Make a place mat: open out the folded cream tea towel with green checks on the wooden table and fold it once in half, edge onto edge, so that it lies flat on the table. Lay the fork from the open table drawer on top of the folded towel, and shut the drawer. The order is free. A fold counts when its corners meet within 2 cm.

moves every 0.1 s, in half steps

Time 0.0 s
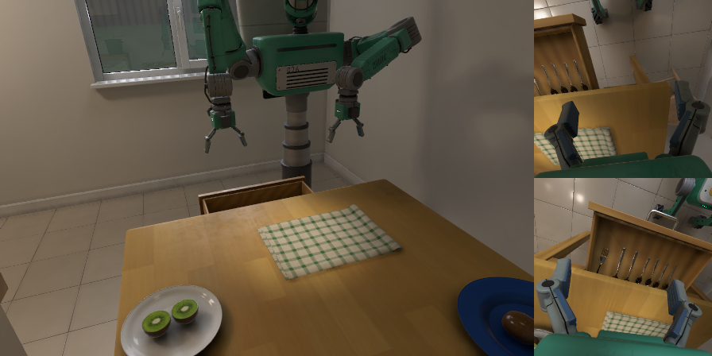C526 R464602522500600500592500539116e458473564 L571604540500600500592500539116e632521592

R500496503 L500496503
R500490503 L500492503
R500478503e499486494 L500480503e497488498
R502468504e502474491 L502468504e497474498
R503468502e500474490 L502466504e497472498
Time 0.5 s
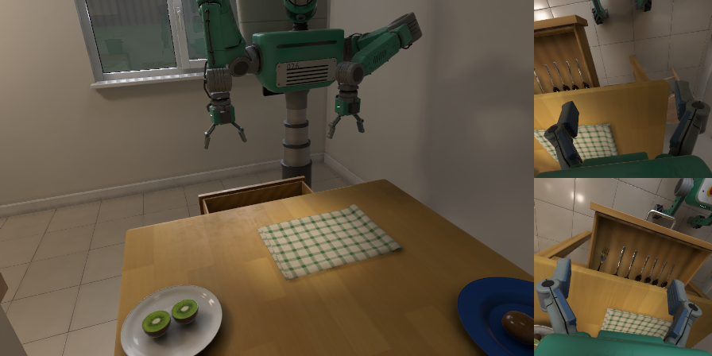C526 R464598522500600500592500539116e458470564 L571599540500600500592500539116e632517593

R502480504e499488492 L502482504e497488498
hold
hold
hold
hold
R500496503 B501499500
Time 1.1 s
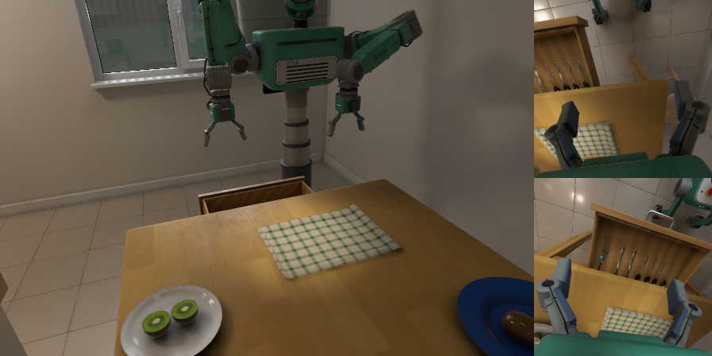C526 R464596522500600500592500539116e458468564 L571598540500600500592500539116e632515592

B504494499
B508485498
B514475497
B519466496
B524459495
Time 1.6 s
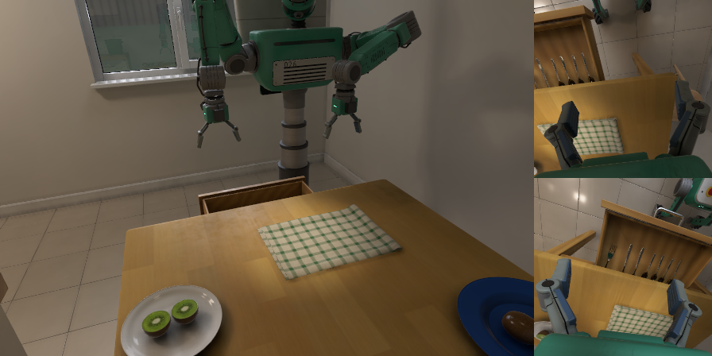C526 R457596514499600500593501538116e450468555 L565598532499600500593501538116e624515583

B527452495
B530447494
B532444493
B534442493
B534442493
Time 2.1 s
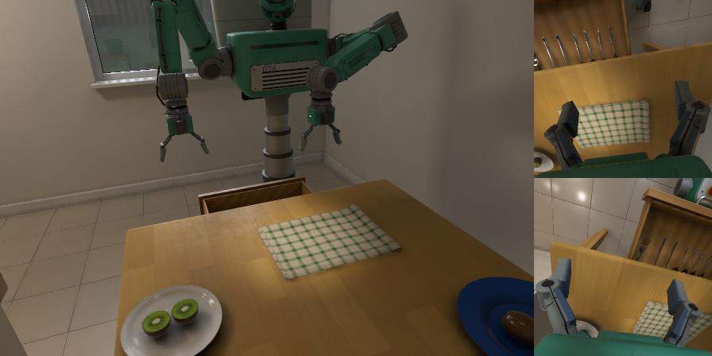C526 R433596490500600500593500536116e428468531 L540598505500600500593500536116e602515555

B534442493
B532444493
B530448494
B527453494
B523460495
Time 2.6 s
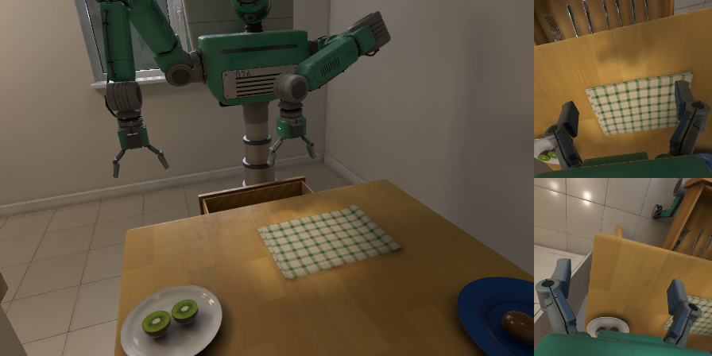C526 R408597466500600500594499533116e405468508 L516598478500600500594500533116e580515527

B519468496
B514476497
B509485498
hold
hold
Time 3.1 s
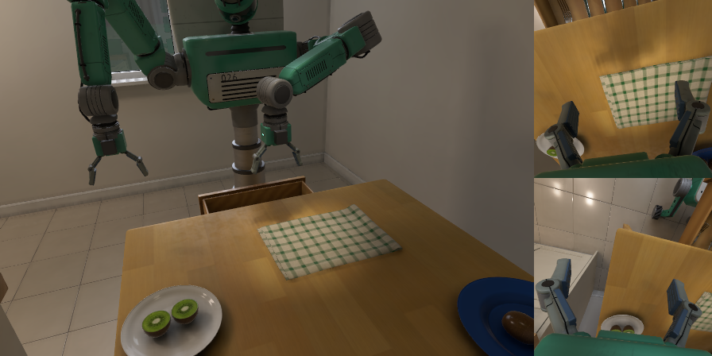C526 R398597456500600500595500533116e397467499 L506598468500600500595500533116e573515517

R506494505500500500495 L505496507500500500497 B500500500
R513498503 L505498504500500500500
R518506499500500500487 L502500501500500500494
R537512499 L508502503
R558514500500500500475 L515502510500500500495
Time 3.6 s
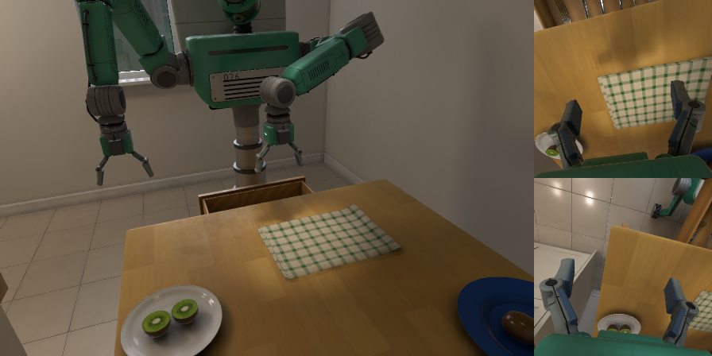C526 R404598457500600500595500533103e400468497 L508599468500600500595500533110e573515517

R581516501 L524504512
R598518499500500500487 L531506512500500500493
R611522499 L537508514
R617524501498502499485 L539508516499500502492
R624526499 L542510518
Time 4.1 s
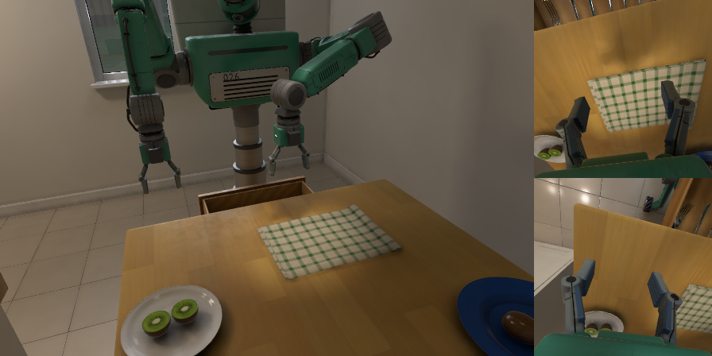C526 R430604456499600500595500532065e421473491 L516601471500600500595500533089e580515519

R626528498498500499487 L545510518500502500492
R625530497 L545512518
R624530499498500499492 L546512519500500500492
R617530498 L548512520
R608528499498500499497 L549510519500500500492
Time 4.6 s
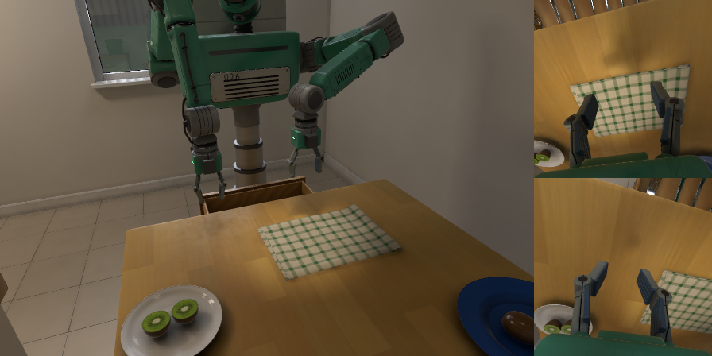C526 R463613455499600500595501532044e446483490 L529605476500600500595501532073e590516523

R597526500 L549512519
R587524500 L548512517500500500493
R574524500 L546512519
R568526498 L542510518500502500493
R565528498 L540510517
